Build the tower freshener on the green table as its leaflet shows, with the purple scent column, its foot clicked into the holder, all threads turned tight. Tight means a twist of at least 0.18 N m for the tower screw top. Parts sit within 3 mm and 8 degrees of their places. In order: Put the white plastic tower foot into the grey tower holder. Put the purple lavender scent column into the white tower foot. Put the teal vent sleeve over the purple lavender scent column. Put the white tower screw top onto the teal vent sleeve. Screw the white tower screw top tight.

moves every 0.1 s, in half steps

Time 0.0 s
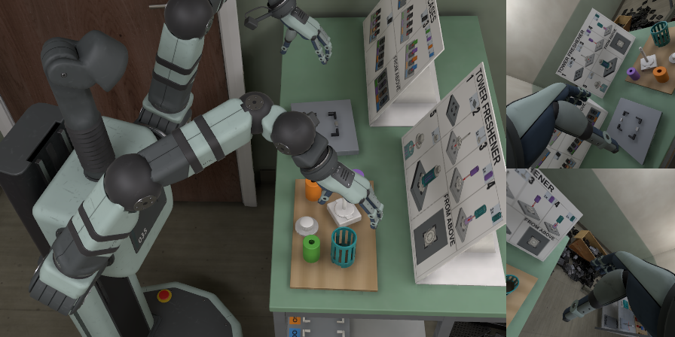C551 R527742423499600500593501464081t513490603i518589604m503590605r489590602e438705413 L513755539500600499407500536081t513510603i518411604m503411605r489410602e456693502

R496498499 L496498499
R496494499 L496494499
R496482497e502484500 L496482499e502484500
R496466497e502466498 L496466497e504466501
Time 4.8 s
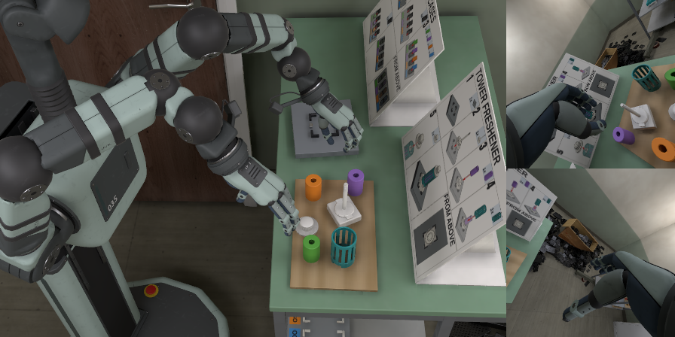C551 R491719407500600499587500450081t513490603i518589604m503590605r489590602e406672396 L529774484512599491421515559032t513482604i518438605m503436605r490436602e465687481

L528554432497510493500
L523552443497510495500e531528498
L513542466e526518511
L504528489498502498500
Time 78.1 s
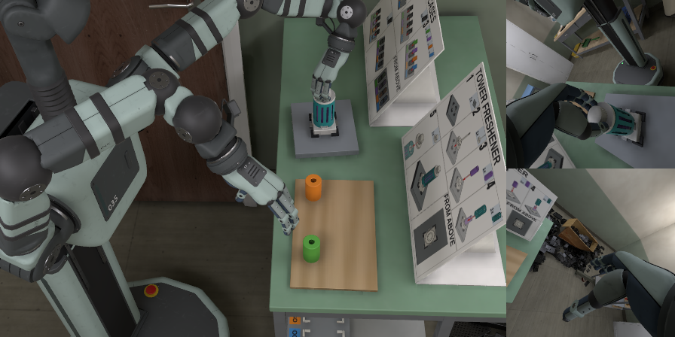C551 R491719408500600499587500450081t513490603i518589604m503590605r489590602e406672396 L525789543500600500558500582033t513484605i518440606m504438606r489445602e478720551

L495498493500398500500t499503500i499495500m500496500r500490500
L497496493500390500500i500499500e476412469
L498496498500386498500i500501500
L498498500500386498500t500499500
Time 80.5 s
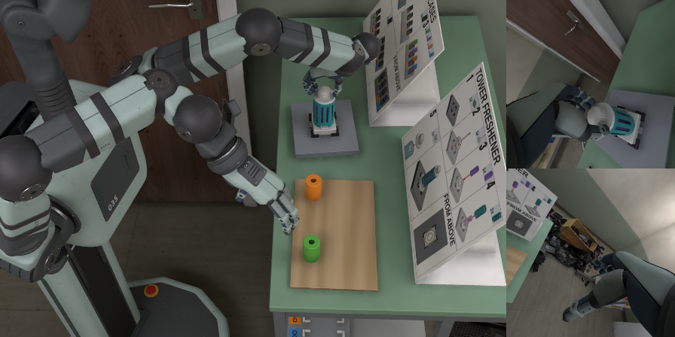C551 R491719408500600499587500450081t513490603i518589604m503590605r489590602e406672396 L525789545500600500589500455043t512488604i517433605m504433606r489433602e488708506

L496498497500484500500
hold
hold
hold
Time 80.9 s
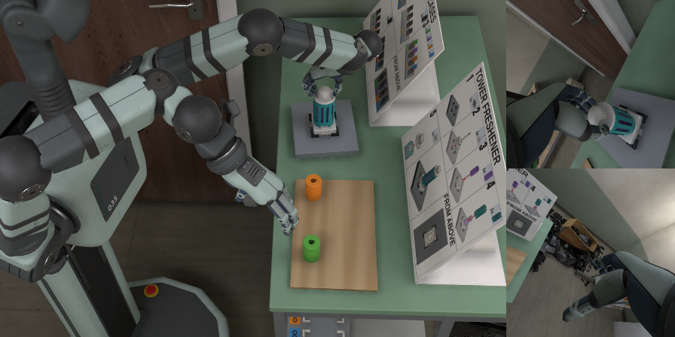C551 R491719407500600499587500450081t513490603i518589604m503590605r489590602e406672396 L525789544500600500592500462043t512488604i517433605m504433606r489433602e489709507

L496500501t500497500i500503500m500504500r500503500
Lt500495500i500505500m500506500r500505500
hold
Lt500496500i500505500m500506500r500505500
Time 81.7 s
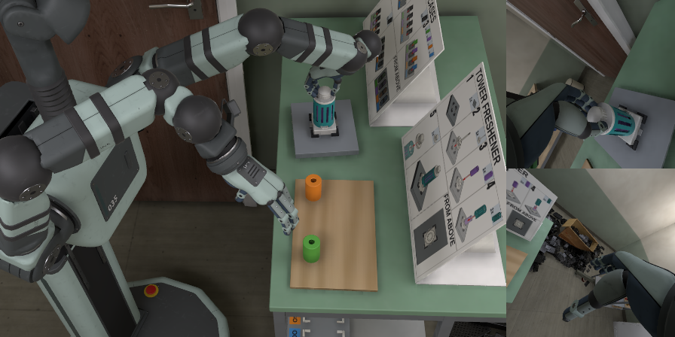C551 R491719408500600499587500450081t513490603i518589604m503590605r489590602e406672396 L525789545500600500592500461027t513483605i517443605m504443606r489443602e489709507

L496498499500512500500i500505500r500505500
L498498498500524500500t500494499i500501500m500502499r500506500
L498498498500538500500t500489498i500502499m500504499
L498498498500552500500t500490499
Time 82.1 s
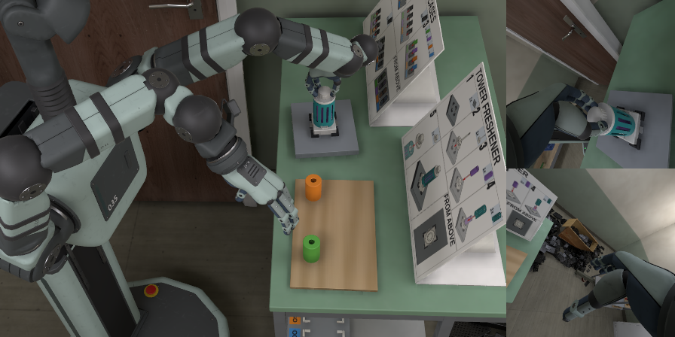C551 R491719408500600499587500450081t513490603i518589604m503590605r489590602e406672396 L525789545500600500584500446026t513482604i518444606m504444605r489449602e487707504

L498498498500566498500i500503499
L498498498500578498500e472462456
L496498497500590500500
L496498497502596500500t499493498
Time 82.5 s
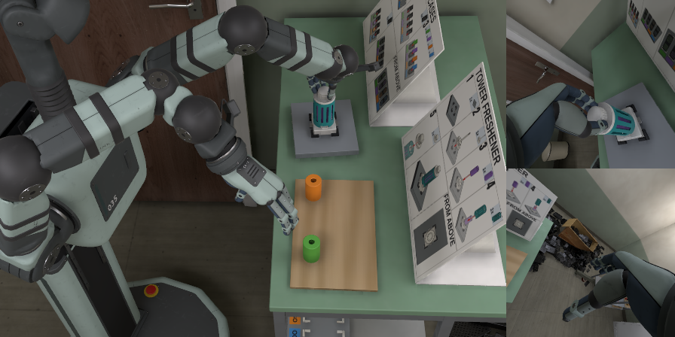C551 R491719407500600499587500450081t513490603i518589604m503590605r489590602e406672396 L525789544500600500541500409025t514481605i518444605m504443605r489450602e481698496

L496498497502600500500t498492498i500504499m500505499
L496498497500602500500t497491498i500505499
L496498497500602500500t497490498
L494498497500600500500
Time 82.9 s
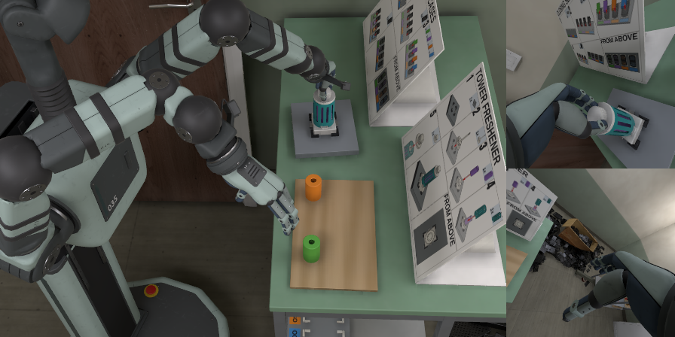C551 R491719407499600499587500450081t513490603i518589604m503590605r489590602e406672396 L525789544500600500466500406025t514481604i518444605m503443606r489450602e474690493

L494498497500598500500
L494500499500596500500i499506498m500506498
L494500499500592500500
L494498499498592500500
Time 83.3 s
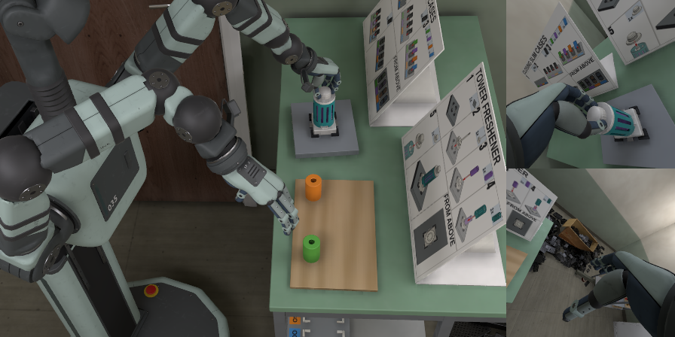C551 R491719408500600499587500450081t513490603i518589604m503590605r489590602e406672396 L525789543500600500412500452024t513480604i518444605m503443606r489450602e469684507

L492498500498594500500
L492500500500596500500
L494500501500598500500
L494498501500600500500
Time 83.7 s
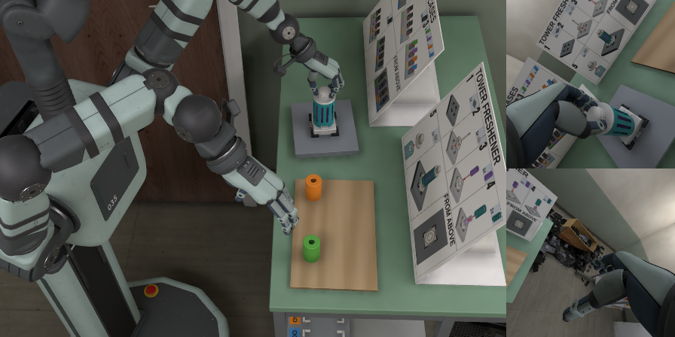C551 R491719408500600499587500450081t513490603i518589604m503590605r489590602e406672396 L525789542500600500405500530024t513480604i517444605m503443606r489450602e466686529

L494498501500592500500
L494500501500580500500
L496498501500564500500
L496498501500548502500t498493498i500505499
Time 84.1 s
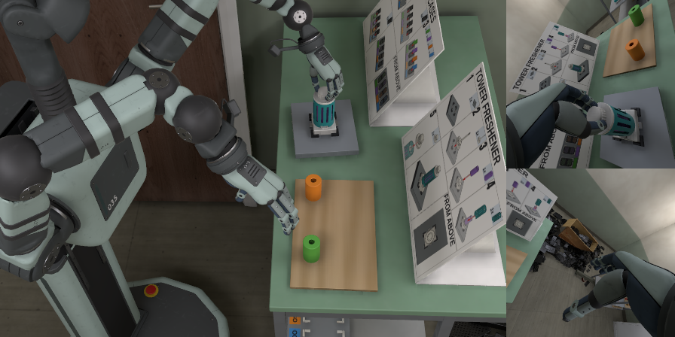C551 R491719408500600499587500450081t513490603i518589604m503590605r489590602e406672395 L524789543500600500435500576024t513480604i517444605m503443606r489450602e469694539

L496498501500540500500t498494498i500504499m501505498
L496498501500536500500t498493498
L496498501500536500500
L496498501500536500500t499494499
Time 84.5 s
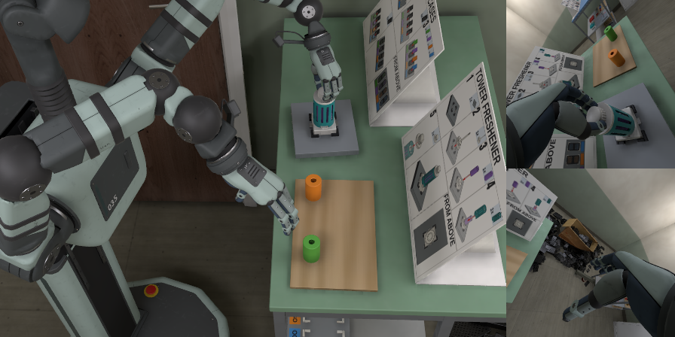C551 R491719408500600499587500450081t513490603i518589604m503590605r489590602e406672395 L524789543500600500458500591025t512481604i517444605m504443606r489450602e471699543

L496498501500536500500t499493499
L496498501500536500500t499492499i500505499
L496498499502536500500t499491499m500506499
L498498500502536500500t499491498
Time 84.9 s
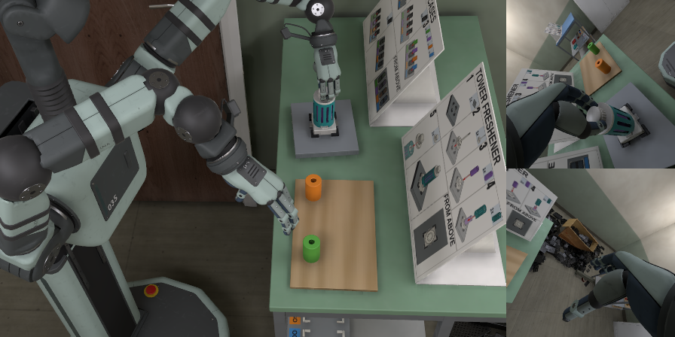C551 R491719408500600499587500450081t513490603i518589604m503590605r489590602e406672396 L524789543500600500481500598025t512481604i518444605m503443606r489450602e473704546

L496498499500538500500t499492499
L496500501500536500500t498491498
L496500501500526500500m501506498
L496498497500486500500
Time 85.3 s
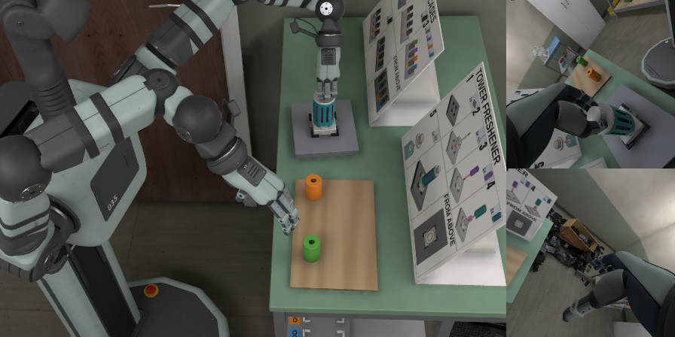C551 R491719408500600499587500450081t513490603i518589604m503590605r489590602e406672395 L524789543500600500505500600024t514480605i518444605m503443606r489450602e475710548

L496498497
hold
hold
hold
L498500500500510500500t499483495i499509497m500508497
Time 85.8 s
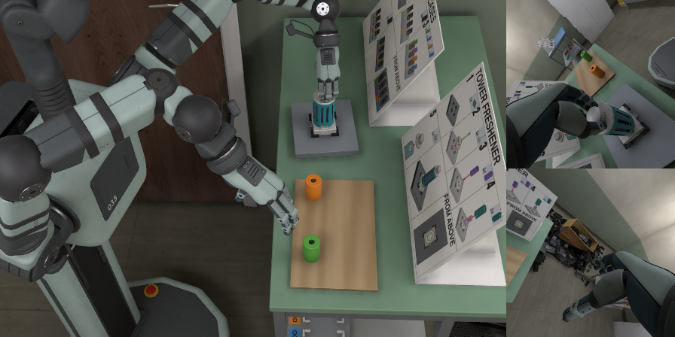C551 R491719408500600499587500450081t513490603i518589604m503590605r489590602e406672396 L524789543500600500496500600024t512481605i518445605m504443606r489450602e475708547

L496502499500526500500t501474491i499514495m500511496
L496506499500536500500t501473490i499515495
L498508500500540500500t500472490i500516495m501512496r500501500
L496508501500530500500t498473490
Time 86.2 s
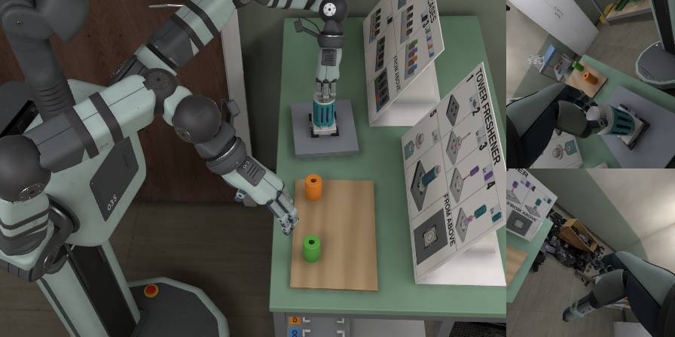C551 R491719408500600499587500450081t513490603i518589604m503590605r489590602e406672396 L524790543500600500519500598022t517479604i517445605m503445605r489450602e476714549

L496506501500514500500t496473490
hold
Lt494473490i499517494
hold
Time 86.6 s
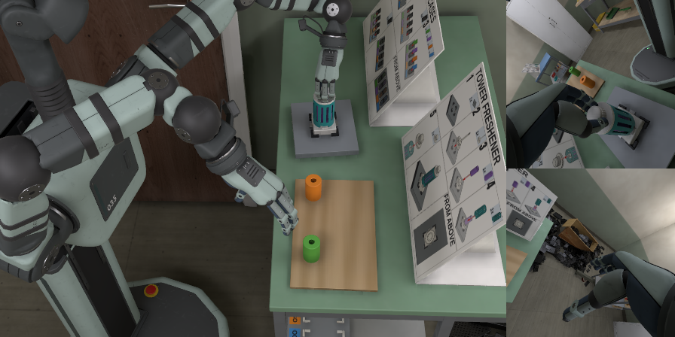C551 R491719407500600499587500450081t513490603i518589604m503590605r489590602e406672396 L524790543501600500525500597022t517479604i518445605m503445606r489451602e477715550

L496508499
hold
Lt493473489
hold
L496508501502506500500
L496508501502516500500t492473490
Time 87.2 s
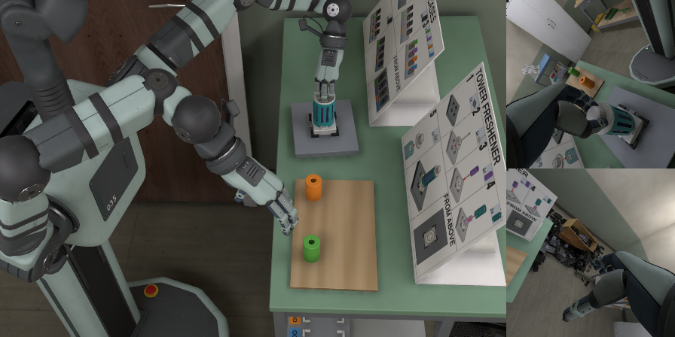C551 R491719407500600499587500450081t513490603i518589604m503590605r489590602e406672396 L524790543501600500527500596022t517479604i518445605m503445606r489451602e477716550

L496506501500522502500
L496506501500522502500
L496508499500518500500t491473489
hold
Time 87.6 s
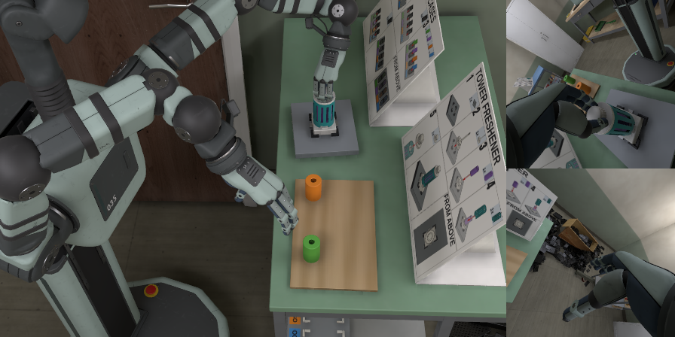C551 R491719408500600499587500450081t513490603i518589604m503590605r489590602e406672396 L524790543501600500539500592022t517479604i518445605m503445606r489451602e477719551

hold
L496506499t489473489
hold
hold
L496506499502496500500
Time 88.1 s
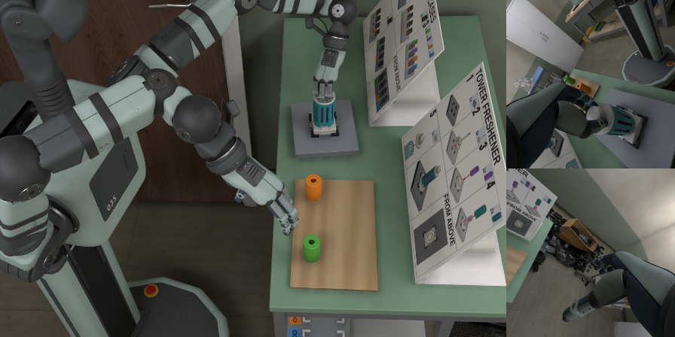C551 R491719407500600499587500450081t513490603i518589604m503590605r489590602e406672396 L524790543501600500539500592022t516479604i518445605m503445606r489451602e477719551

L496506499500484500500
L496504499500474500500
L496504499500470500500
L498504498500478500500t491473489i499516494m502513495
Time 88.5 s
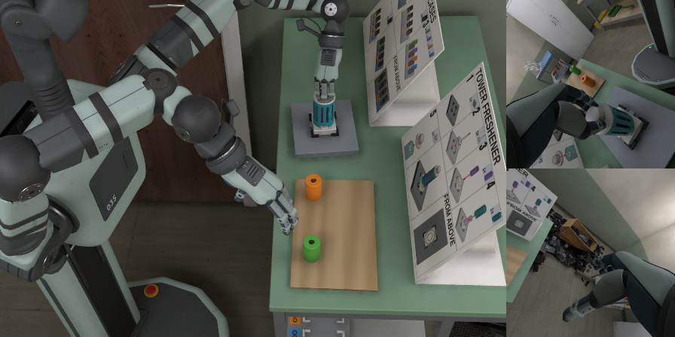C551 R491719408500600499587500450081t513490603i518589604m503590605r489590602e406672396 L524790543501600500520500598023t511479604i518446605m503443606r489451602e477715550

L498504498500490500500
hold
hold
L500498498t496479494i500511497m501510497
Lt498493498i500504499m500503499
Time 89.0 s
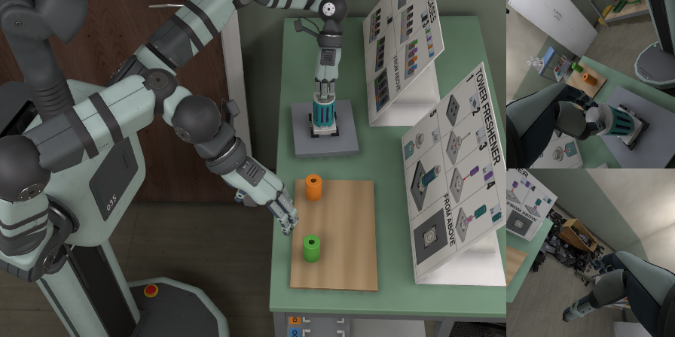C551 R491719408500600499587500450081t513490603i518589604m503590605r489590602e406672396 L524789543500600500517500599023t510480604i518446605m504443606r489451602e476714549

Lt500501500i500499500m499500500
Lm500499500r500499500
Li499500500r500498500
L498498500t498500500i499500500m501499500
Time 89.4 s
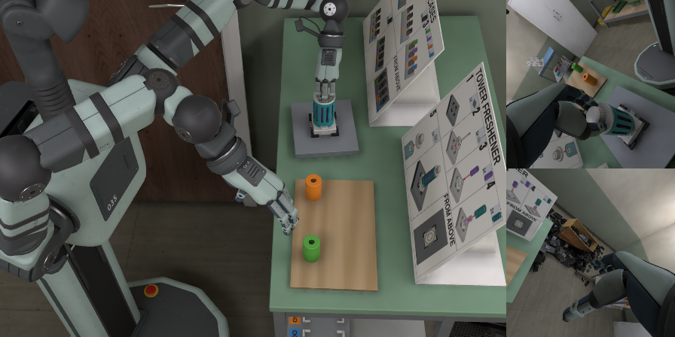C551 R491719408500600499587500450081t513490603i518589604m503590605r489590602e406672396 L524789543500600500518500598027t512482604i518444605m504442606r489450602e476714549

L496490499500496500500t498502500i500498500m500497500r500496500
L496476499500490500500t499506499i500493499m500493499r500491500
L494454501502482500500t501508500i500488500m500489499r500486500
L488440508502474500500t502509500i500485499m500490499r500483500
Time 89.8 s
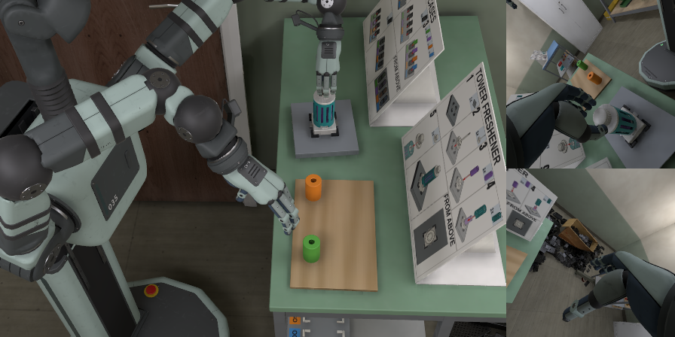C551 R491719408499600499587500450081t513490603i518589604m503590605r489590602e406672395 L524785544500600500510500599038t510487604i518437605m504435606r489442602e474709549

L481438523500468500500t502509500i500488500m500490499r500484500
L472444537500466500500t501510500i500490500m499491500r500486500
L469452545500468500500t501508500i500493500m499492500r500490500
L471460543500472500500i500496500
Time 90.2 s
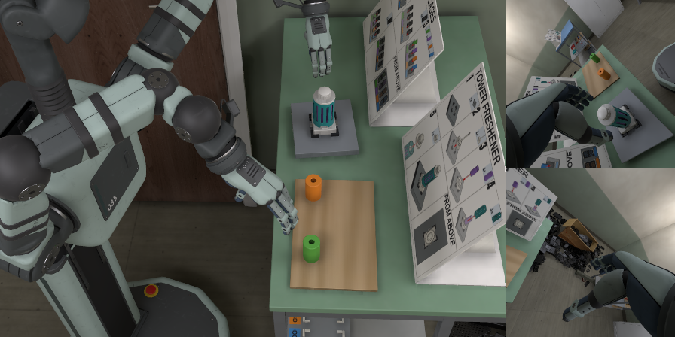C551 R491719408500600499587500450081t513490603i518589604m503590605r489590602e406672395 L519772551500600500486500599062t512497604i518423605m503424605r489424602e465700551

L479472533500478500500m500498500
L486482518500486502500
L493490507
hold
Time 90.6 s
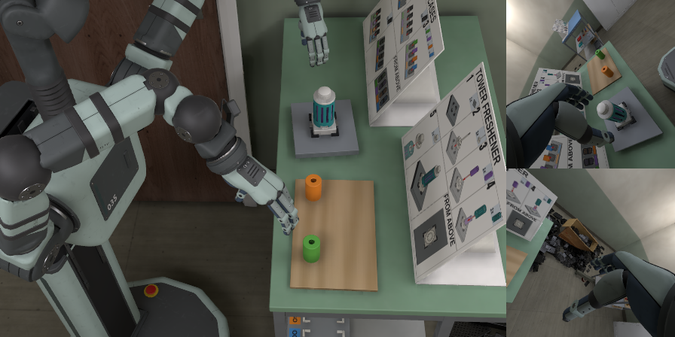C551 R491719408500600499587500450081t513490603i518589604m503590605r489590602e406672395 L517768556499600500475500597066t513500604i518422605m503421605r489421602e460697553

hold
hold
hold
hold
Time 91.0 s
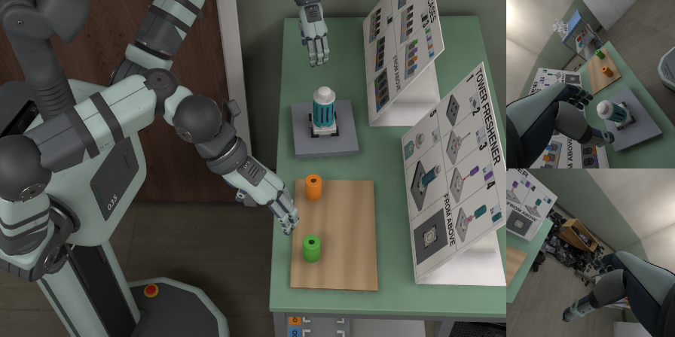C551 R491719408500600499587500450081t513490603i518589604m503590605r489590602e406672395 L517768556499600500475500597066t513500604i518422605m503421605r489421602e460697553

hold
hold
hold
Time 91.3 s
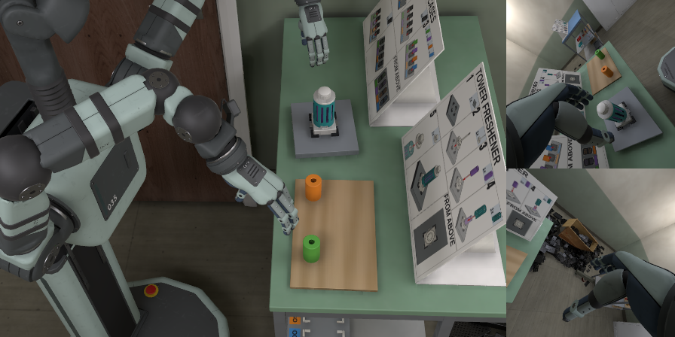C551 R491719408500600499587500450081t513490603i518589604m503590605r489590602e406672395 L517768556499600500475500597066t513500604i518422605m503421605r489421602e460697553

L496498499
done
